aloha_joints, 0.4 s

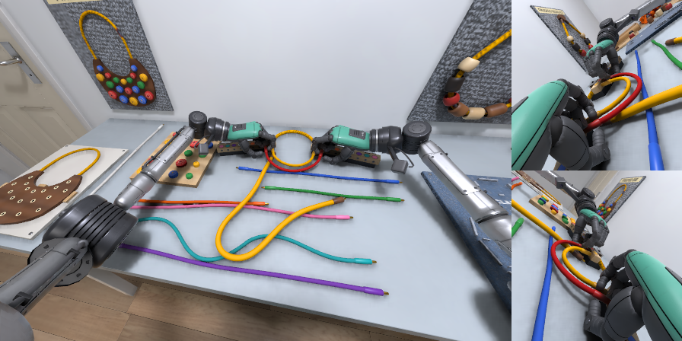R joints 67 29 -37 65 110 -63 -72, 670 -81 16, 17 53 -83, 19 81 56, 8, tips 17 31 107, 18 63 108, 7 44 71, -10 41 64, -22 39 58. L joints 70 25 -37 58 111 -69 -75, 671 77 16, 11 -55 -82, -16 81 -57, 7, tips 18 -31 106, 18 -63 108, 6 -43 73, -10 -40 65, -21 -39 59. Torso joints 125. Base. Head 10 27. Camera 217 16 379, 70 16 -69, 17 -98 -5
[1.216, 0.440, -0.644, 1.010, 1.933, -1.202, -1.313, 0.07, 0.018, -0.031, 0.106, 0.018, -0.063, 0.108, 0.006, -0.043, 0.073, -0.010, -0.040, 0.065, -0.021, -0.039, 0.059, 1.166, 0.498, -0.650, 1.134, 1.912, -1.107, -1.259, 0.08, 0.017, 0.031, 0.107, 0.018, 0.063, 0.108, 0.007, 0.044, 0.071, -0.010, 0.041, 0.064, -0.022, 0.039, 0.058, 0.125, 0.000, 0.000, 0.000, 0.178, 0.474]

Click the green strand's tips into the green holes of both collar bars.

[1.211, 0.469, -0.644, 1.058, 1.942, -1.201, -1.284, 0.07, 0.017, -0.031, 0.106, 0.018, -0.062, 0.108, 0.006, -0.044, 0.074, -0.010, -0.040, 0.065, -0.021, -0.039, 0.060, 1.173, 0.537, -0.674, 1.180, 1.941, -1.093, -1.234, 0.07, 0.017, 0.031, 0.107, 0.018, 0.062, 0.107, 0.007, 0.043, 0.074, -0.010, 0.041, 0.066, -0.021, 0.039, 0.060, 0.125, 0.000, 0.000, 0.000, 0.179, 0.475]
